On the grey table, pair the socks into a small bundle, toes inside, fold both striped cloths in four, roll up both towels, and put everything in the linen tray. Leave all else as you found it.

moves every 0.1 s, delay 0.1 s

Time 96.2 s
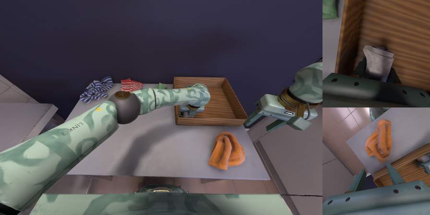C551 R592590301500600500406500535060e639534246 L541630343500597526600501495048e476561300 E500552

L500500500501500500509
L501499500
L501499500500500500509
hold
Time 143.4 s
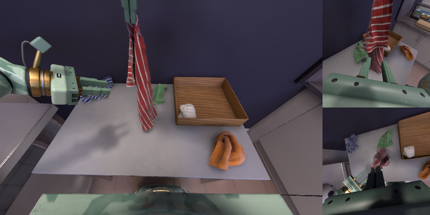C551 R484519335482594527598519501002e558492296 L459560322572552545551505414031e365540249 E500552

R502499503497517504500 L503499501499497500500
R501500503497517505500 L503499501499497500500
R502500503497517505500 L503500501499497500500
R502499503496517504500 L503500501499497500500
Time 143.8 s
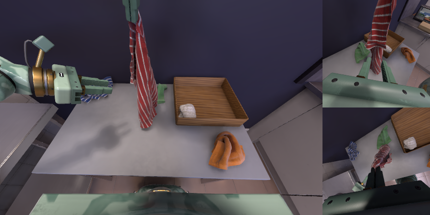C551 R485519337482595527594525475002e558492296 L460560323570552548555503417031e366540251 E500552

R501499503496517504500 L503499501499497500500
R501500502497517505500 L502499501499496499500
R501500502497517505500 L502499501499496499500e501497503
R502499502497517504500 L503499500499497500500
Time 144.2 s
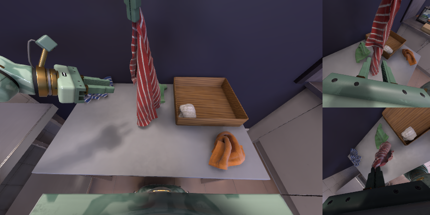C551 R486519338483595527583529451002e557493296 L461560323568553551559502419031e366540253 E500552

R501499502496517504500 L502499500499497500500
R501500502497516504500e498505503 L501500500499497500500
R501500501498510503500
hold
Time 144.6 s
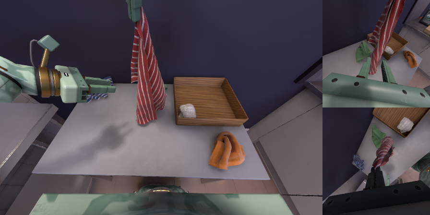C551 R486519340483595526566530431002e557494297 L462560324566553553563500422031e366540254 E500552

R500499499500501500500
hold
hold
hold
